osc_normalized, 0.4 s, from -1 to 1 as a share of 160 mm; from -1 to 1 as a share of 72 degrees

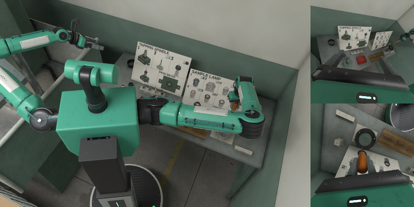R 242 -728 1085, -1 0 -100, -2 100 0, 25. L 562 43 1346, 23 -78 -58, -85 -45 27, 110. Base. Camera -562 -188 2283, 59 -5 -81, -9 -100 -1

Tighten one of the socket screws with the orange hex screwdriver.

[0.005, 0.003, 0.032, 0.002, 0.001, 0.148, 1.00, 0.001, -0.002, 0.000, 0.000, 0.000, 0.000, -1.00, 0.000, 0.000, 0.000]
